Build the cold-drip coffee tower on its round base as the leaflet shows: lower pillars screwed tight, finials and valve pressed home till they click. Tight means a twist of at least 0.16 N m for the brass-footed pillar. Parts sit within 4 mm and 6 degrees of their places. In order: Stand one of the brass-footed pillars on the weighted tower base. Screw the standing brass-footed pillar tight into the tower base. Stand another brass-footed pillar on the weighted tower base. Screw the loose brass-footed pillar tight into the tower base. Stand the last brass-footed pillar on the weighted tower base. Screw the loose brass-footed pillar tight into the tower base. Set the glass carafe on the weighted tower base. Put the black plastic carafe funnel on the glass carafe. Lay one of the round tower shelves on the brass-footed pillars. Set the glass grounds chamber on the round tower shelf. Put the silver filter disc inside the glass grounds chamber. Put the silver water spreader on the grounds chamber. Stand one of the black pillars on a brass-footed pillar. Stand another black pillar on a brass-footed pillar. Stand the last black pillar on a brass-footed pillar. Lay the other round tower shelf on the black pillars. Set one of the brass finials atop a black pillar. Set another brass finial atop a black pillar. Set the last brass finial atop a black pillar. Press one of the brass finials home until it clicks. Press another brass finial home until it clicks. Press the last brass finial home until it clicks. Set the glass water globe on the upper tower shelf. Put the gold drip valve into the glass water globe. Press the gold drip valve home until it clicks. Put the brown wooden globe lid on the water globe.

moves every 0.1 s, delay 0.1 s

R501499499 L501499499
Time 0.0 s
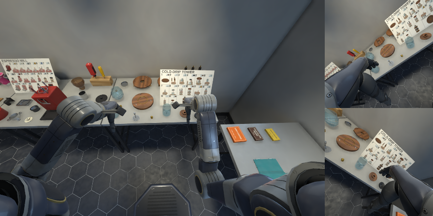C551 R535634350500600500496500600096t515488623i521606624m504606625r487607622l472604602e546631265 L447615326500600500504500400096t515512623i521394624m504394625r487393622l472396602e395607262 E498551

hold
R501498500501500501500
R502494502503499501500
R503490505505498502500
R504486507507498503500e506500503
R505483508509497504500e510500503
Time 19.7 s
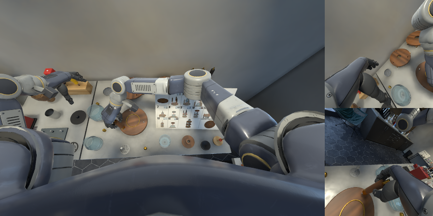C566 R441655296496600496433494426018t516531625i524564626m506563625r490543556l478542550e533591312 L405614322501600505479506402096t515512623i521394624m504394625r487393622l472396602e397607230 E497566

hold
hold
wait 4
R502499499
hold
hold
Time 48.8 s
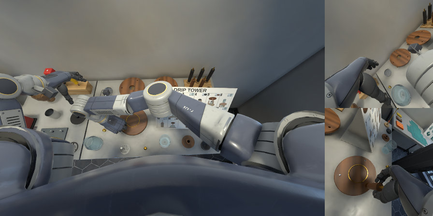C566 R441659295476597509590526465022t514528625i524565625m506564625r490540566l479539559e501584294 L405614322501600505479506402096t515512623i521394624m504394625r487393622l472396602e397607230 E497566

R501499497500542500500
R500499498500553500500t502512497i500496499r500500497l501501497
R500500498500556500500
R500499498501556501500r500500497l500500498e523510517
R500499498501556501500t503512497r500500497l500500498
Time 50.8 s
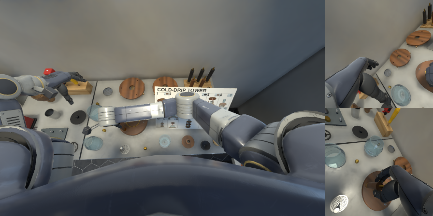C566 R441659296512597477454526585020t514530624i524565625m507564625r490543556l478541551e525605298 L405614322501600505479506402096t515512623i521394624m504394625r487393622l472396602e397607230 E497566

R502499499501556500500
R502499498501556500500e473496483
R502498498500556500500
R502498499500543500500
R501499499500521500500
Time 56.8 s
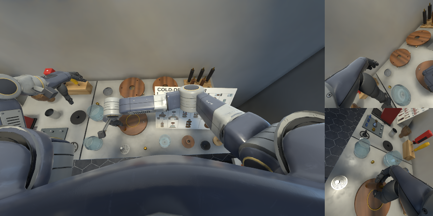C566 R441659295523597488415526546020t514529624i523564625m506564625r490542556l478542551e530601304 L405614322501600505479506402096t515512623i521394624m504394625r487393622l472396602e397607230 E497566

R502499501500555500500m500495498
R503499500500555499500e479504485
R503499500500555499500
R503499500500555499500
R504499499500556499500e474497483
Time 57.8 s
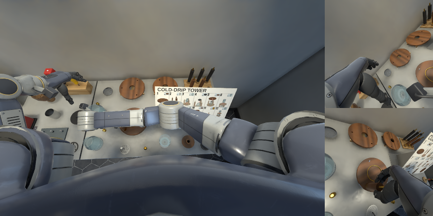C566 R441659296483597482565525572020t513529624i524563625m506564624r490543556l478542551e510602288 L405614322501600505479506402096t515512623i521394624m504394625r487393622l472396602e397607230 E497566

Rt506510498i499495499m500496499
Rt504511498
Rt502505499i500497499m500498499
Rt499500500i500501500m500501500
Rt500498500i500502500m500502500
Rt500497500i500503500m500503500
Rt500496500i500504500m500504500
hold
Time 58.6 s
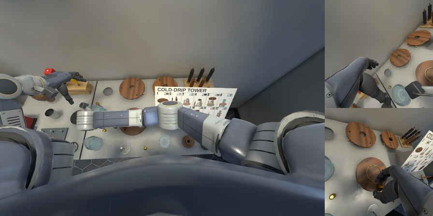C566 R441659296483597481565525571025t514526624i524566625m506566624r490543556l478542551e510602288 L405614322501600505479506402096t515512623i521394624m504394625r487393622l472396602e397607230 E497566

Rt501498500i500503500m500503500r500498503l500499501
Rt501499500i500502500r500498506l501498505
Ri500502500m500501501r500499505l501498504
Rm500501501r500500503l501498506
Rr500500502
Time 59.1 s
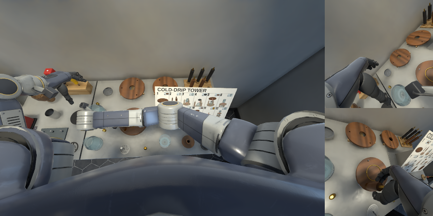C566 R441659296483597481565525571031t514524624i524570625m506570625r490541561l478540555e510602288 L405614322501600505479506402096t515512623i521394624m504394625r487393622l472396602e397607230 E497566

Rr500500502l500500504
R501499499502497502500r500500502l500500502
R502498499506491504500r500500502
R503498498510484507500r500500502l501500501
R503499498514478510500r500500502
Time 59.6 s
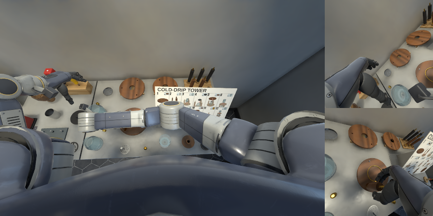C566 R441659296481597485557523579032t514524624i524570625m506570625r490541564l478539559e515605290 L405614322501600505479506402096t515512623i521394624m504394625r487393622l472396602e397607230 E497566

R503499498516473514500
R504500498515470518500r500499501e549520510
R505500499513469520500e559519509
R505500500510470522500e564516504
R503500500507471523500e565511501
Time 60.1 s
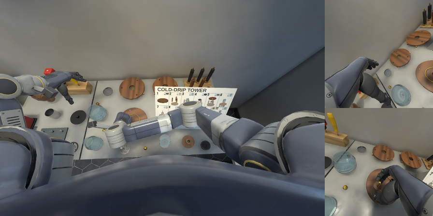C566 R442658296456590494503509600032t515524624i524570625m506570625r490540566l479539560e542615294 L405614322501600506479506402096t515512623i521394624m504394625r487393622l472396602e397607230 E497566

R503500500505472522500
R503500500502476519500
R503500501500482514500
R502501502500490508500
R502500502500496503500
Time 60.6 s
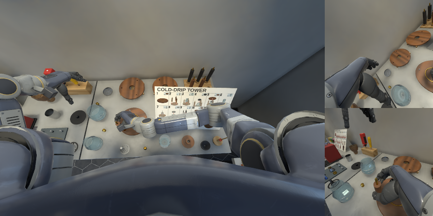C566 R442657295436573475462497592032t515524624i524570625m506570625r490540566l479539560e562615294 L404614322501600506479506402096t515512623i521394624m504394625r487393622l472396602e396607230 E497566

hold
hold
R501500500
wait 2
R500500499
R500501499e499498502
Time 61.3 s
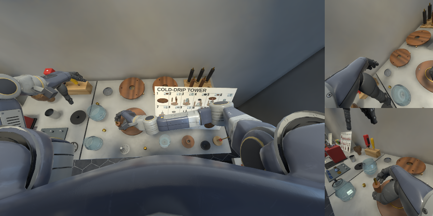C566 R442658296435571473458496591032t515524624i524570625m506570625r490540566l479539560e564614295 L404614322501600505479506402096t515512623i521394624m504394625r487393622l472396602e396607230 E497566

hold
hold
Rt500501500m500499500
Rt500509500i500491500m500490500
Rt501506499i499498500m500497499
Rt502522493i498490497m499490496r500501498l500500498
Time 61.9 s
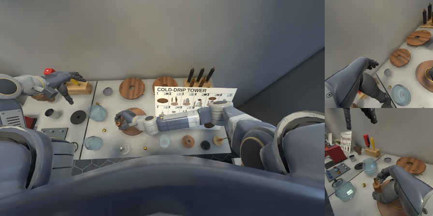C566 R442658296435571473458496591024t515528624i524566625m507566626r490540566l479539560e564614295 L404614322501600505479506402096t515512623i521394624m504394625r487393622l472396602e396607230 E497566

Rt500499500i500495500m500499500r500500501l500499500
Rt500501500i500499500m500499500r500500501l500500501
Rt502519494i499491498m500491497r500500499l500500499
Rt505538482i497483493m499483491r500500497l501500497
Rt507545475i497478491m499479489l501500497
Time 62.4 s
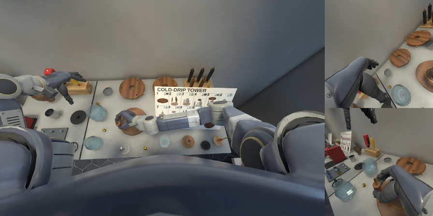C566 R442658296435571473458496591019t515530624i523564625m506564625r490540565l479539559e564614295 L404614322501600505479506402096t515512623i521394624m504394625r487393622l472396602e396607230 E497566

Rt507543476r500500497l501501497
Rt507543475i497477490m499478489r500500497
R501499500l501500498
Rr500500497l500500498
Rt505543476l500500498
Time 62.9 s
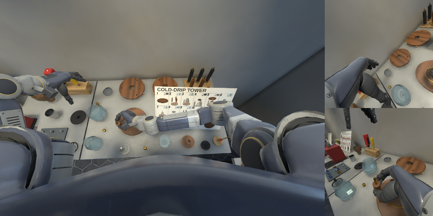C566 R442658296435571473458497591017t516532623i524564625m510564624r490540560l479539554e563614295 L404614322501600505479506402096t515512623i521394624m504394625r487393622l472396602e396607230 E497566

Rt505542477i496478491m495479490r500501497l500500498
hold
Rt505540479i496480492m495480491r500501498l500501498
R501499499500505501500t505539480
R501499498500513501500t505538480i496481492m496481491r499501499
R502499498500519500500t507538481l500501499e493524464
R502500498500521500500i498480492r500501499
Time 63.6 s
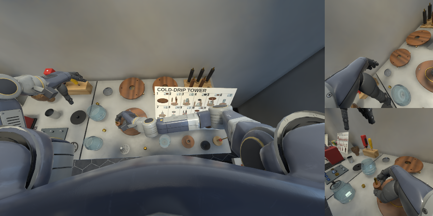C566 R442658295432571481470497595017t513532623i523564625m505564624r490541557l478541551e562621286 L404614322501600505479506402096t515512623i521394624m504394625r487393622l472396602e396607230 E497566

R502500498500521500500t508539479i498479491m501480490r500502499e485517467
R502500498500520500500
R501500498501520501500
R501500498501521501500
R500500498501521500500
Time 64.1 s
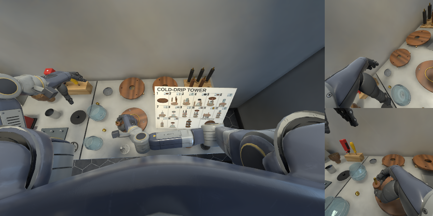C566 R442658295430571507506497600017t512533623i524564625m508564625r490543556l478541551e552626274 L404614322501600505479506402096t515512623i521394624m504394625r487393622l472396602e396607231 E497566

R500500498501520500500t510538480i496478491m497478489
R501500499501520500500
R501500499500521500500
R500501500500511501500t512538480i497476490m503480490
R501501502500495500500e507500503
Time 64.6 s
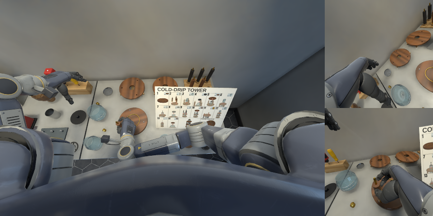C566 R442658295437571531540496591015t511534622i523565625m501562624r490543556l478541551e538624276 L405614322501600506479506402096t515512623i521394624m504394625r487393622l472396602e396607231 E497566

R501500504500485500500e525504502
R499498504501482501500e529505498
R498498501501485501500t508532484i493476490m496487494
Rt500515493i496488496m498496500l500501500
Rt500510496i497490497m499499502
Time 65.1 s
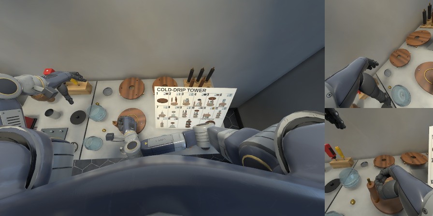C566 R442658296431571516519496598000t518553616i523557623m505547617r490543556l478541551e548626274 L404614322501600505479505402096t515512623i521394624m504394625r487393622l472396602e396607230 E497566

Rt498481508i501502502m501513508r500498507l501498507
R499499497l501498506
Rt498474507i500509501m501520506r500498506
Rt498465505i501518500m501520502l500500502
Rt500473501i500519499m501515500r500500502l500500502
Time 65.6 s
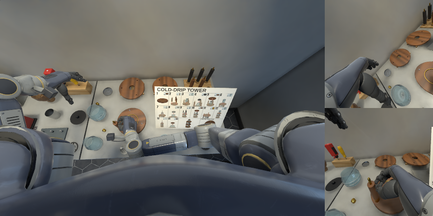C566 R442658295431571516519496598013t515534624i524563625m506562625r490541563l479540556e548626274 L404614322501600505479506402096t515512623i521394624m504394625r487393622l472396602e396607230 E497566

Rt500488500i500511500m500509500r500500502
Rt500499500i499501500r500500502l500500502
Rt500503500
Ri500497500r500499501
Rr500499501l501499501
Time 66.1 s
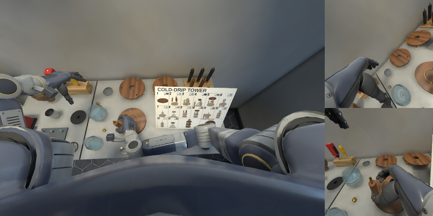C566 R442658295431571516518496598042t515518624i523575625m506574625r490541565l478540559e549626274 L405614322501600505479506402096t515512623i521394624m504394625r487393622l472396602e396607230 E497566

hold
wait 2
R501500499500499501500
R500500500500494500500
R499499501500488500500
R497499503500481500500e521500501
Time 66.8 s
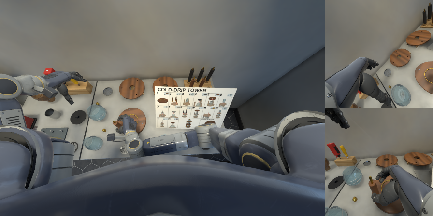C566 R442658295430571511512496599041t515519624i524575625m506574625r490540566l479539560e552626274 L405614322501600505479506402096t515512623i521394624m504394625r487393622l472396602e396607230 E497566

R496499504500476500500
R495499505500474501500e519490525
R495499504500474501500e514482540
R497500503500478500500
R498499502500484500500
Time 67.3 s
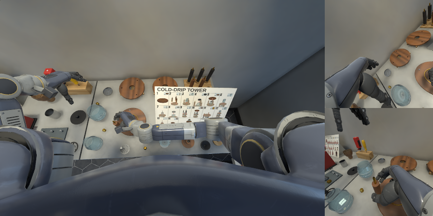C566 R439658296432570480469496595041t515519624i524575625m506574625r490540566l479539560e561620287 L404614322501600506479506402096t515512623i521394624m504394625r487393622l472396602e396607230 E497566

R499499500500491500500
hold
hold
hold
R501499500t500504500i500496500m500496500
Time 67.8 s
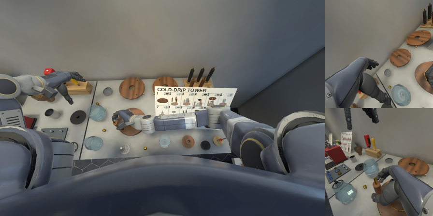C566 R438658297434570473458496591041t515519624i524575625m506574625r490540566l479539560e561617292 L405614322501600506479506402096t515512623i521394624m504394625r487393622l472396602e396607230 E497566

Rt500512500i500488500m500488500
Ri500488500m500488500
Rt500511500i500488500m500489500
Rt500503500i500499500m500497500
Rt501516495i498492497m500492496r500501499l500500499
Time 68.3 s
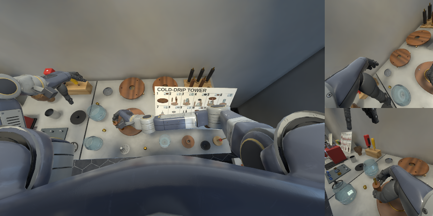C566 R438658297434570473458496591021t515528625i524564626m506564626r490540566l479539560e561617292 L405614322501600505479506402096t515512623i521394624m504394625r487393622l472396602e396607230 E497566

R501500498t504533485i497483493m499484491r500500497l500500497
Rt506543477i496476490m499478488l501500497
Rt506542477i496476490m499477488r500500497
Rt506543476i496474489m498476488r500500497l501501497
hold
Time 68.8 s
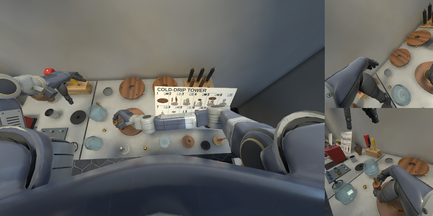C566 R438658296434570473458496591017t513532624i520564625m502563625r490540562l479539556e561617292 L405614322501600505479506402096t515512623i521394624m504394625r487393622l472396602e396607230 E497566

Rt508542477r500500497
Rt508541478i501475489m503478489r500500497l500500498
Rt507539480i501475490m503479490l500500498
Rt506538481i501476491m502480490r500501497l500500498
Rt504536482i500478491m500481491l500501498
R501499498500502500500t502532486i501481493m499483493
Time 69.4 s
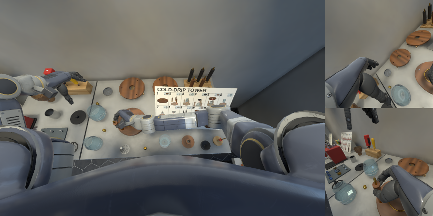C566 R438658297434570473458496591017t515531624i521564626m505562625r490540558l479540553e561617292 L405614322501600505479506402096t515512623i521394624m504394625r487393622l472396602e396607230 E497566

R501499497500508500500m502484493r499501499
R500499496500515500500r499501499l500501499
R500499496500519501500t501530487i498482493m499484492e489519464
R500499496500520501500t502528489i498483494m499485493r500502499e486514470
R501499496500520500500e483509478
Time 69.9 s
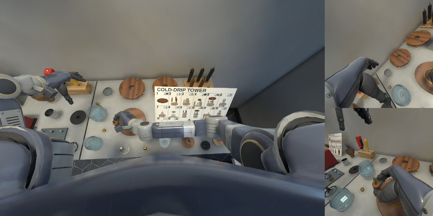C566 R438658296430571488480497598017t513532623i523564626m506563626r490542556l478542551e557625278 L404614322501600506479506402096t515512623i521394624m504394625r487393622l472396602e396607230 E497566

R501500497501520500500t505529488i498481493m499482491e480505488
R501500498501521501500t506529487i497479492m499480490
R501500497501521501500
R501500498501521500500t509531486m500479489
R500500498500518500500t509533485i496477491
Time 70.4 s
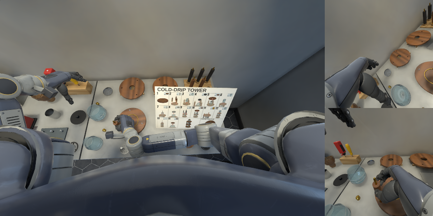C566 R438658296430571511513497599016t511533623i525564626m505563626r490543556l478542551e548626275 L404614322501600505479506402096t515512623i521394624m504394625r487393622l472396602e396607231 E497566

R500500500500505500500t510533485i496477490m499479489
R500500502501490501500t511532485
R501500503501483501500e526504497
R500500502501483501500t510532485m504484492
R499499501501489501500
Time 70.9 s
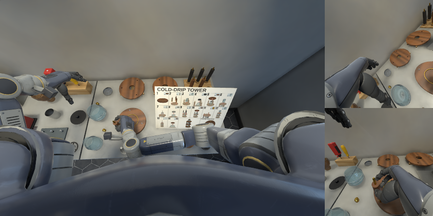C566 R439658296430571512513497599014t513532623i527563626m500559624r490543556l478542551e548626275 L404614322501600506479506402096t515512623i521394624m504394625r487393622l472396602e396607231 E497566

Rm505487494
Rt505533485m503487494
R498498498500499501500t504532486i493479491m502488494
Rt504531487m501488495
Rt503529488i494480492m500489495
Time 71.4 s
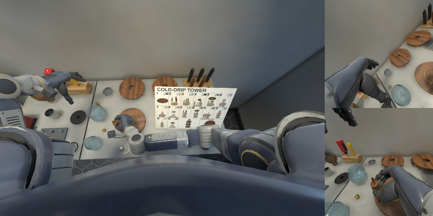C566 R439659296430571505504496600016t516531624i525564626m505560624r490543556l478542551e552626274 L404614322501600505479506402096t515512623i521394624m504394625r487393622l472396602e396607230 E497566

Rt502522492i498485495m500492497
Rt502507499i500495499m500497499
R498498498t502498500i501501500m500501499
Rt502497500i502502500m500503500
Rt502496500i502503500m500504500
Rt501495500i501504500m500505500
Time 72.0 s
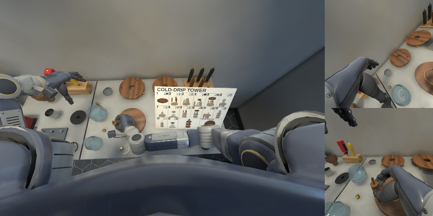C566 R438658296429570505504497600020t516529624i524566626m506562624r490543556l478542551e551626274 L404614322501600505479506402096t515512623i521394624m504394625r487393622l472396602e396607230 E497566

R500499499t500488500i500511499m500513500r500498504l500499504
Rt499489500i499510499m500514500r500499504l500499503
Ri499507500m500510501r500498507l501498506
Rt499497501i499502500r500500504l500499503
Rr500500504l500500503
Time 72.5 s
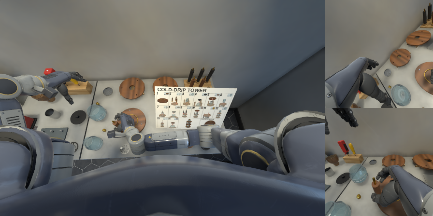C566 R438658296429570505503496600045t516517624i524577625m506576625r490541561l479540556e552626274 L405614322501600505479506402096t515512623i521394624m504394625r487393622l472396602e396607230 E497566

Ri500499500r500500502l500500502
Rr500500502
hold
Rr500499501l501500501
Rr500499501
Rl500500501
R501497499r500500501
R501489499
R501479499
